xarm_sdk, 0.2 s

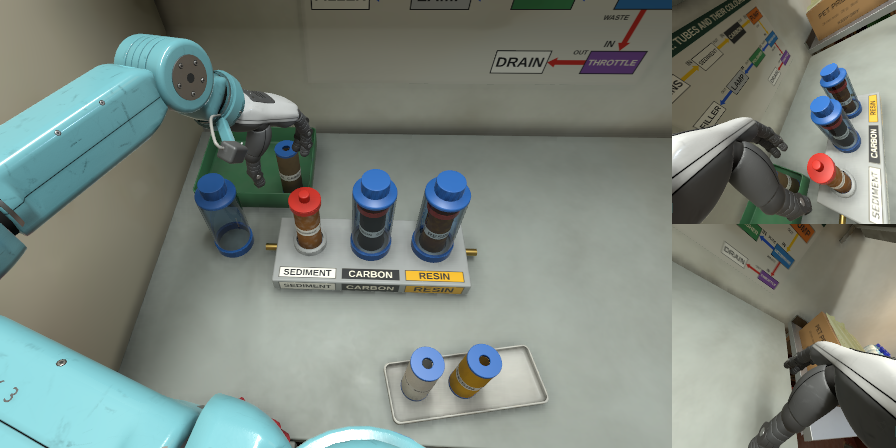R 460 -105 257, 0 0 -100, 100 0 0, 96, tips 15 -12 123, 21 106 124, 4 106 125. L 369 550 248, 0 1 -100, -99 17 0, 69, tips 15 -5 124, 21 -89 125, 4 -89 126. Base. Camera 71 256 671, 48 32 -82, 53 -85 -2
right.set_servo_cartesian([460.4, -105.5, 257.5, -180.0, 0.0, 90.0])
right.set_gripper_position(850)
right.move_thumb(15.0, -12.0, 123.1)
right.move_index(21.2, 105.6, 124.3)
right.move_middle(4.0, 106.3, 125.3)
left.set_servo_cartesian([369.1, 550.2, 248.4, 179.9, 0.4, -99.7])
left.set_gripper_position(612)
left.move_thumb(15.1, -4.9, 124.3)
left.move_index(21.2, -89.1, 125.4)
left.move_middle(3.9, -88.8, 125.7)
base.move(0.0, 0.0, 0.0)

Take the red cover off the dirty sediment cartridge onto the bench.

right.set_servo_cartesian([460.3, -105.4, 258.0, -180.0, 0.0, 90.0])
left.set_servo_cartesian([378.1, 527.8, 235.8, 180.2, 0.0, -104.2])
left.set_gripper_position(616)
left.move_thumb(15.2, -4.5, 124.3)
left.move_index(21.1, -88.8, 125.4)
left.move_middle(4.0, -89.0, 125.7)
base.move(0.1, -0.1, 0.0)
